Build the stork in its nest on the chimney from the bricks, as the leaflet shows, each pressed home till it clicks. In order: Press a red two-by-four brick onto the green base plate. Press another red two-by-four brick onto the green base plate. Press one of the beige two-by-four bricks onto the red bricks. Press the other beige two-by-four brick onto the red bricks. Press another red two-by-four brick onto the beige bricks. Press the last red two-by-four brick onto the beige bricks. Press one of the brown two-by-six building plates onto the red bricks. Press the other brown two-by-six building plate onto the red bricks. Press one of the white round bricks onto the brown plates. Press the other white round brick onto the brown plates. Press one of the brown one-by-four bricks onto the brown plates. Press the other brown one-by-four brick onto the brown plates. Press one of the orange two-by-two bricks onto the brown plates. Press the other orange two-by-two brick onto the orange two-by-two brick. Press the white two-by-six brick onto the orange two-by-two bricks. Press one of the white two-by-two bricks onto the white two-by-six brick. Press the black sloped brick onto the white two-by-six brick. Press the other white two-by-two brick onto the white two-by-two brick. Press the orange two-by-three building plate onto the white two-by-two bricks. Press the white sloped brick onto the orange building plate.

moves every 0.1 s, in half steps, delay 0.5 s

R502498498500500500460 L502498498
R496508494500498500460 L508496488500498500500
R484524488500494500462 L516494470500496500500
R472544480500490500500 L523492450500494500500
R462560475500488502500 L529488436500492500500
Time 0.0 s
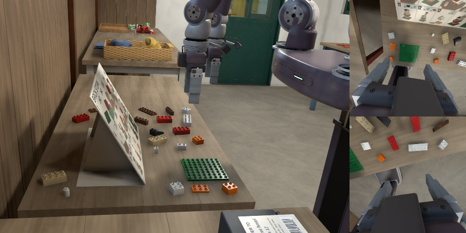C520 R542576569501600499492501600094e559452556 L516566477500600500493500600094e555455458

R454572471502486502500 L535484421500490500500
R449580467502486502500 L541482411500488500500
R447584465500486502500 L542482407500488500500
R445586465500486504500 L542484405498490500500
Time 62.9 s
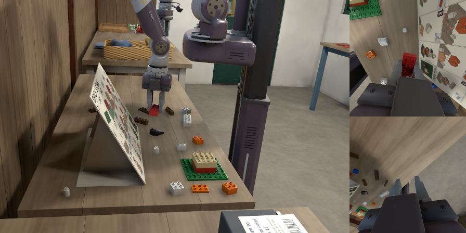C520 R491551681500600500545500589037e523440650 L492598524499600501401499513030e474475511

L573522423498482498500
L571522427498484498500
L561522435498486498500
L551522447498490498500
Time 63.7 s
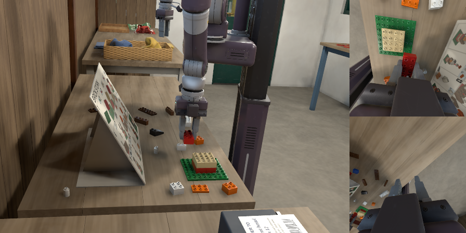C520 R492551681500600500545500589037e523440650 L521606489499600501401499489030e521482472

hold
hold
hold
hold
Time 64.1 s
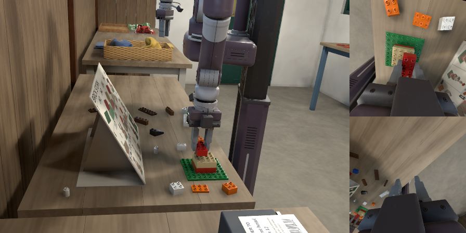C520 R492551681500600500545500589037e523440650 L528610482499600500401499486030e527485470

hold
L498498502
Le500506470
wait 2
Le502508476
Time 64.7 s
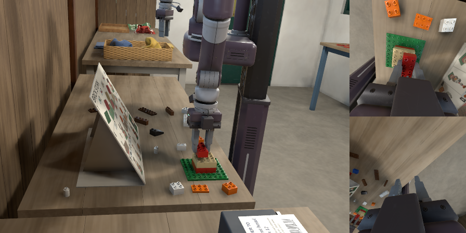C520 R492551681500600500545500589037e523440650 L528610482500600500401500485030e527485470

hold
hold
hold
hold
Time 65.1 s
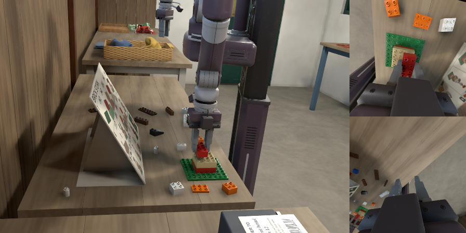C520 R492551681500600500545500589037e523440650 L527610483500600500401500485030e527485469

hold
L500512502
L500522504
L500518502
L500510500
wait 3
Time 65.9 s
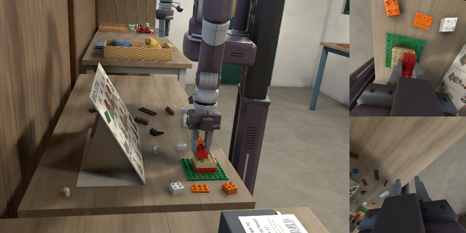C520 R492551681500600500545500589037e523440650 L527613483500600500401500485030e527488469

hold
hold
hold
L502502498
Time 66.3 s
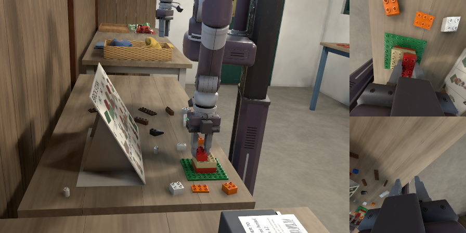C520 R492551681500600500545500589037e523440650 L527614483500600500401500485030e527489469

hold
L502504498
L502506498
L502518500
L500528500
L500526502
L500522502
L500512502
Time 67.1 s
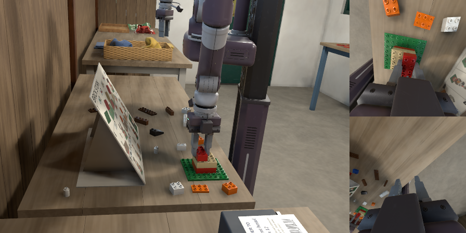C520 R492551681500600500545500589037e523440650 L528614483500600500401500485030e527489468

L500504502
L500502502
hold
hold
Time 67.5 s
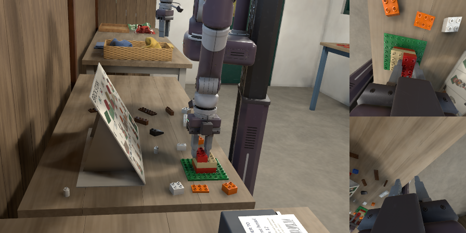C520 R492551681500600500545500589037e523440650 L528615483500600499401500485030e527490468

L500502502502500500510
L500502502502500500509
hold
hold
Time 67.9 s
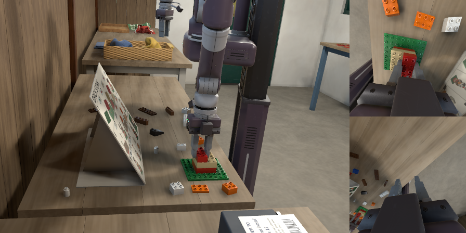C520 R492551681500600500545500589037e523440650 L528615483500600499401500485030e527490468

hold
L500500500500500500500
hold
hold
Re500498500 Le500498508
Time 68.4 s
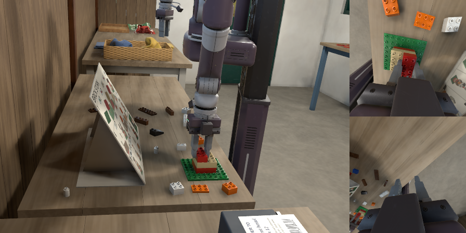C520 R492551681500600500545500589037e523440650 L528615483500600500401500485039e527490468

Re500498500 Le502496524
Re500498500 Le503494536
hold
hold
hold
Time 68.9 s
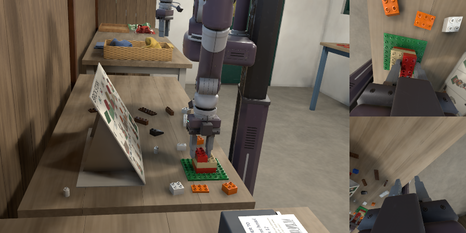C520 R492550681500600500545500589037e523439650 L528615483500600500401500485039e527490469

hold
L500498500
hold
hold
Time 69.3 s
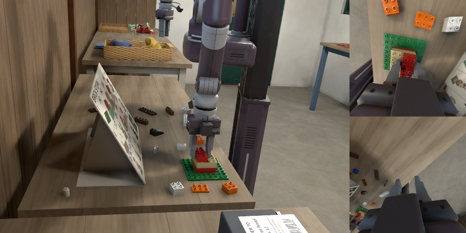C520 R492551681500600500545500589037e523439650 L528615483500600500401500485039e527490474

hold
L494480506500500500540
L486460514
L472448528
L459442543
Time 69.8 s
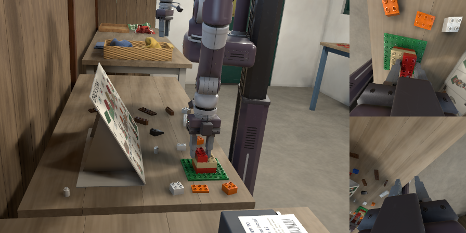C520 R492551681500600500545500589037e523439650 L528615483500600500401500485039e527489473

L449440553500502500500
L441438561
L437440565500502502500
L437444567
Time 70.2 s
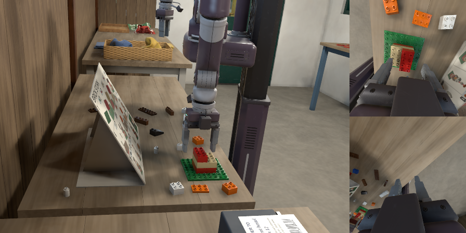C520 R492550681500600500545500589037e523439650 L525610485500600500401500485079e526485475

L441454569
L447464571
L449474573502502502500
L451486575
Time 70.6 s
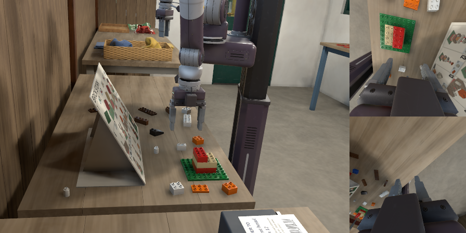C520 R492551681500600500545500589037e523439650 L512595498501600499401500486079e507469488

L453494579500502500500
L453502585
L454512593502502502500
L456516595502502502500
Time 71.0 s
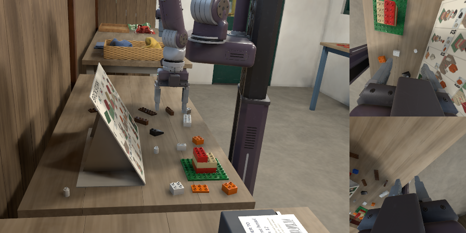C520 R492551681500600500545500589037e523439650 L500587514501600498401500487079e491461508

L456518595
L454518595502502502500
L454518597
L454518597502502500500
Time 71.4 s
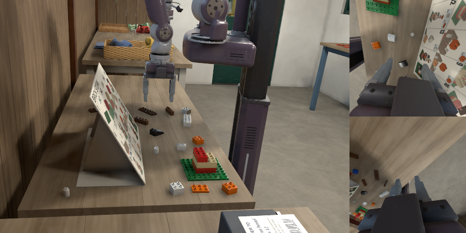C520 R491551681500600500545500589037e523439650 L489587532501600496401501488079e481461533

L452518595
L450518597500502500500
L448520595
L439526587
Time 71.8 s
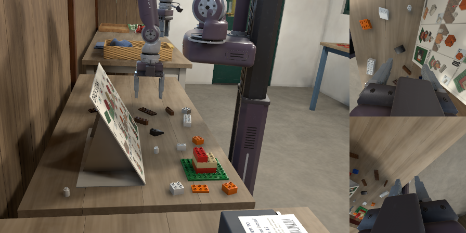C520 R492551681500600500545500589037e523439650 L480592553501600495401500489079e478465556

Re500502500 L431532567502502502500e548556487
L417540533
Re506508494 L408544500496502498500e515576446
L407550466e453560463
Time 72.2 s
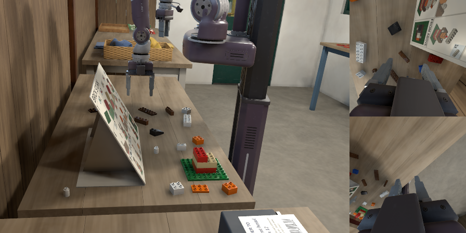C520 R492551681500600500545500589037e523439650 L471596571501600494401501490079e473469571

L415550445496502492500e449560439
L423546441e453558439
L447540451
L469524468e484530474
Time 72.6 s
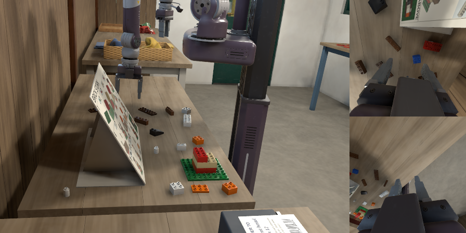C520 R492551681500600500545500589037e522439650 L454605581496600496401496491079e465479578

L484516482
Le550532475
Le552524479
Le554522481
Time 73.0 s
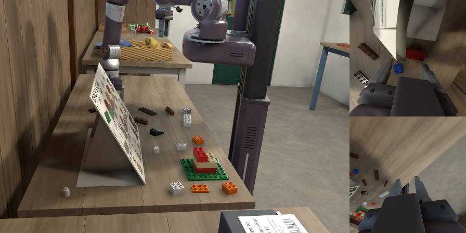C520 R491551681500600500545500589037e523440650 L439615570500600494400500492079e457491567

Le554522481
Le554522481
Le554522481
Le554522481
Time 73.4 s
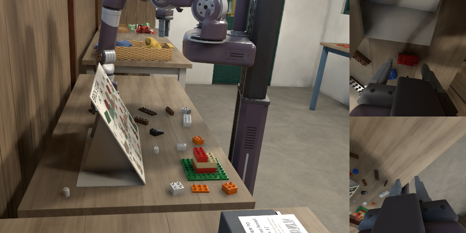C520 R492551681500600500545500589037e523439650 L437617568499600494400499492079e456494565

Le554522481
Le554522479
Le554522479
Le554522479
Le554522479
Le554522479
L504500496e500500500
L506498494
L506498494e500498498
Le554520479
Le554520481
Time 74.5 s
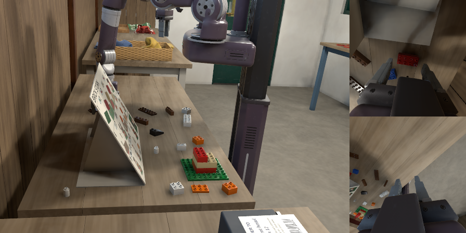C520 R491551681500600500545500589037e523439650 L437617568499600494400498492079e456494565

Le554520481
Le554520481
Le554520481
Le554520481
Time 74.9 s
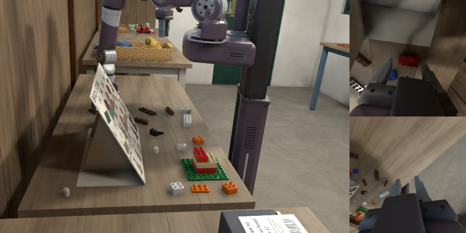C520 R491551681500600500545500589037e523440650 L437617567499600494400498492079e455493564

Le554520481
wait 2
L498510502500500498500
L496524504498500496500
L498532502
L500534500
L500526498
L502514498
hold
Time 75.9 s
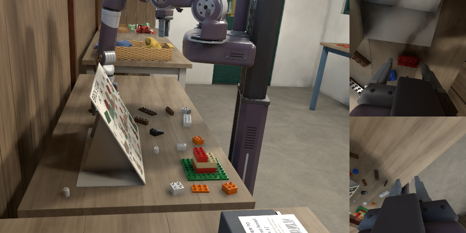C520 R492551681500600500545500589037e523440650 L437619568500600494400500492079e455494565

hold
L500498500
hold
L502498498500500500460
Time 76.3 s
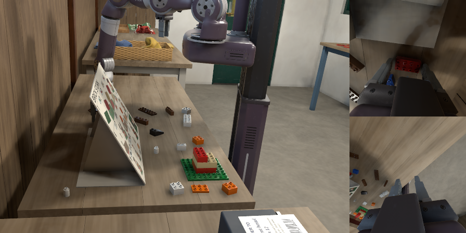C520 R491551681500600500545500589037e523440650 L436626568501600493400500492079e455502565

L502498498500500500460
L502498498500500500460
L502500498500500500490
L500500500500500500490
L500500500500500500490
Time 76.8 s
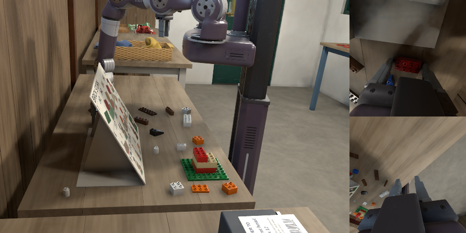C520 R491551681500600500545500589037e523440650 L436626568501600493400500492074e455502565

hold
hold
hold
hold
hold
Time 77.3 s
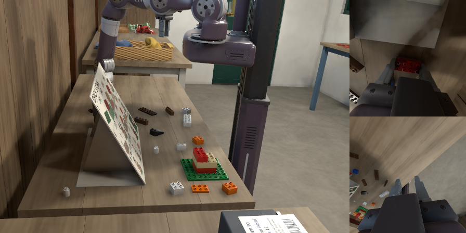C520 R492551681500600500545500589037e523440650 L436626568501600493400500492062e455502565

L506480502
L512460508
L526444518
L544436523500500500500
L560434529
L573436531
L582442521
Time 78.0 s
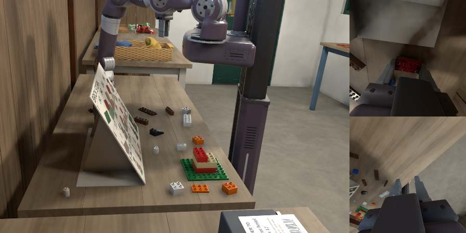C520 R491551681500600500545500589037e523440650 L437622569501600493400500492062e455498566

L584450503
L576460481500500500500
Re500498500 L567472461e542470479
L567480447
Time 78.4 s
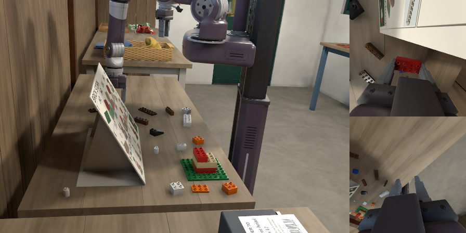C520 R492551681500600500545500589037e523440650 L447609575500600493400499492062e460487571

L563482431
L559484415
L550488403
L540492399
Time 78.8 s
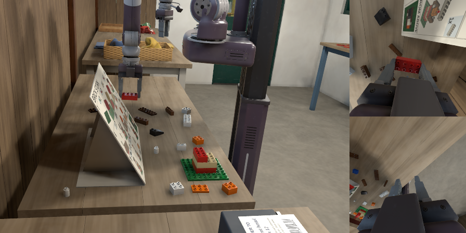C520 R492551681500600500545500589037e523439650 L465599574500600493400499492062e472473573

L530494395
L522496396
L520496394
L520498394498504500500
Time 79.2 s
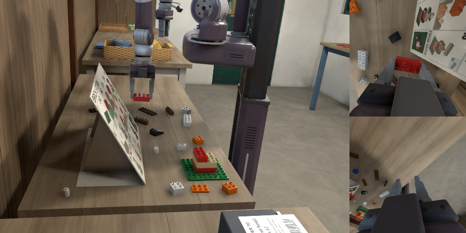C520 R491551681500600500545500589037e523440650 L476596559500600494400500492062e480470562

L524500394498518500500
L530500395498534500500
L540502401496548498500
L550504407496558498500
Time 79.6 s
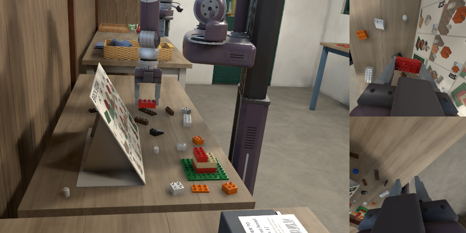C520 R492551681500600500545500589037e523440650 L482595534500600494400500492062e489468537

L561506415498562500500
L567508421498564500500
L573510425496562498500
Re500498500 L577512433496560498500e557516459
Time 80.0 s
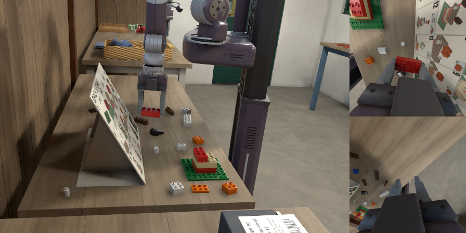C520 R492551681500600500545500589037e523440650 L487595514499600495401499510062e495469523

L583514439498562498500
Re500498500 L593516442498568496500e561516451
Re500498500 L599514460498566496500e563514463
L600516482498562496500
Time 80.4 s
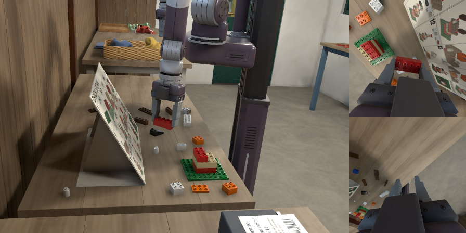C520 R492551681500600500545500589037e523440650 L502597494495600496419498559062e513472510

L586524501498552498500e558518473
Re498496502 L568530511500540498500e545522465
Re498496502 L542532507500524496500e528526478
L518526502e512522484
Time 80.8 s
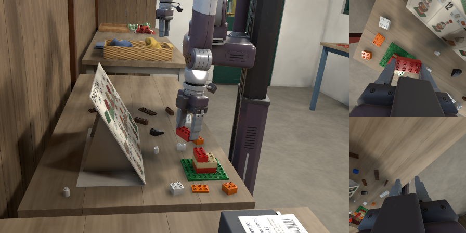C520 R492551681500600500545500589037e523439650 L521599483492600498456499590062e527475503

L506514502e504512490
hold
hold
hold
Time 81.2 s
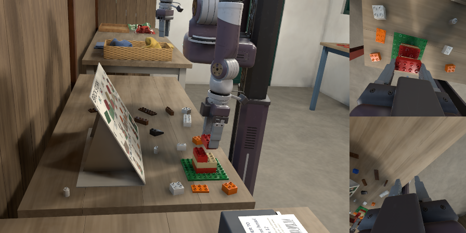C520 R492550681500600500545500589037e522439651 L535605483492600500485499599062e537481498

hold
hold
hold
hold
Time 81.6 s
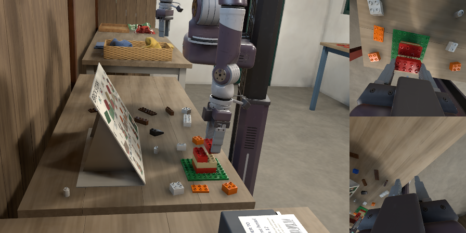C520 R492551681500600500545500589037e522439650 L536607484493600499485500599062e538482497

hold
L500506500
L502514502500502500500
Re500498500 L500522502e504520488
Re500496500 L500526500e502524482
L500524500
L500516500500500500500
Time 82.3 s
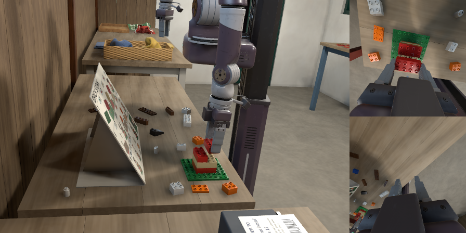C520 R492551681500600500545500589037e522439650 L536607483493600499485500599062e538482497

L498508502
hold
hold
hold
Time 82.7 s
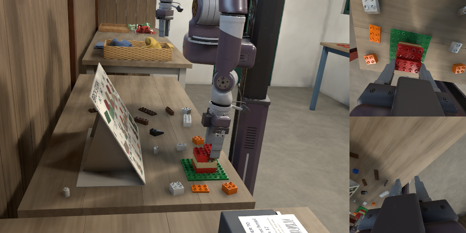C520 R492550681500600500545500589037e522439651 L536613483493600499486500599062e538488494

hold
hold
hold
L498504500
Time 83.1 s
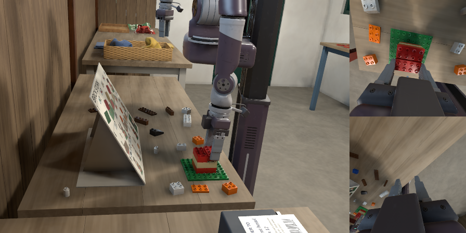C520 R492551681500600500545500589037e522439651 L536614483492600498486500599062e538488495

L496502498500500500500
L496504498
L498506500
Re500498500 L500516502e504514486
Re500498500 L502526502e504524484
L502524502
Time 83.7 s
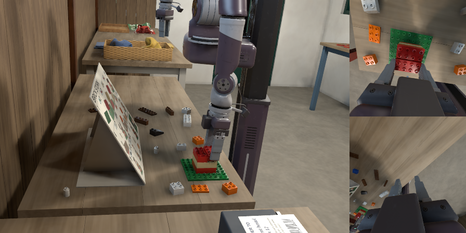C520 R492551681500600500545500589037e522439651 L536614483492600498486500599062e538488495

hold
L500512502
L500504502
L500502502
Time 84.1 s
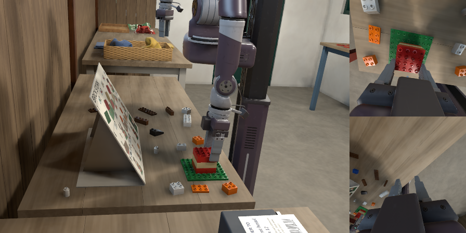C520 R492551681500600500545500589037e522438651 L536615483492600498486501599062e539489493

hold
hold
L500502502502500498510
L500502502502500498509
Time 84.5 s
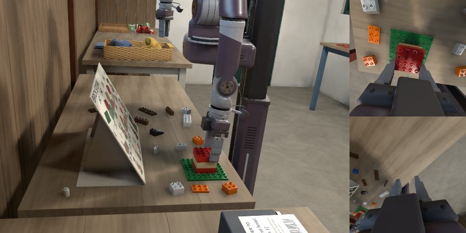C520 R492551681500600500545500589037e522439651 L536615483492600498486501599062e539489494

hold
L500498500500500500500
hold
hold
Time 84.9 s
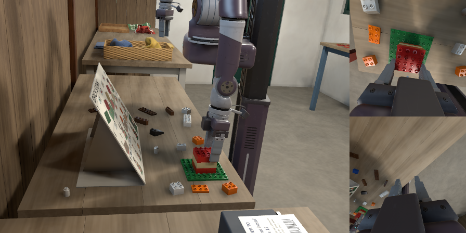C520 R492551681500600500545500589037e522439651 L536615483492600498486501599072e538489494

hold
hold
hold
L498500502
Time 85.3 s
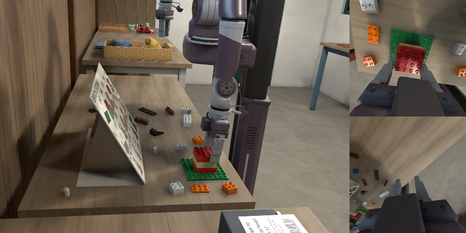C520 R492550681500600500545500589037e522439651 L536615483493600499486500599071e538490493

L496500504
L494500504
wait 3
L496480500504500500523
L486460500508500498500
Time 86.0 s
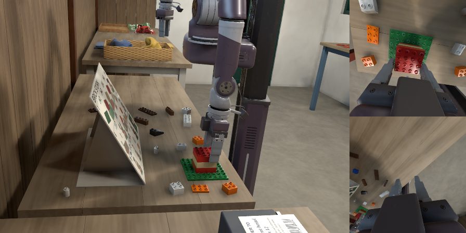C520 R492550681500600500545500589037e522439651 L535615484493600498486500599071e538490494

L462454497510500496500
L436458495510500492500
L414474493508498490500
L400490496504494490500
L396498512500490492500
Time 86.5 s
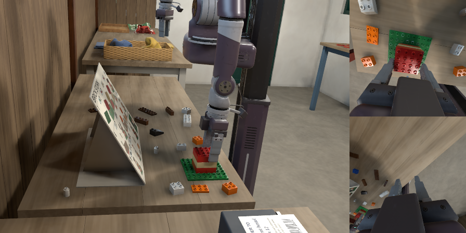C520 R492551681500600500545500589037e522439651 L534612484493600500486499599089e536485491

L399502532496488496500
L409504554494486500500
L423504571494486502500
L437504585494486502500
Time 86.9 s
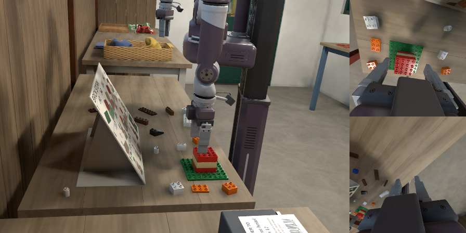C520 R492551681500600500545500589037e522439651 L519605483500600506484494598094e517479483

L448504595496486504500
L456506599496486506500
L466506597498488506500
L479504572500492504500
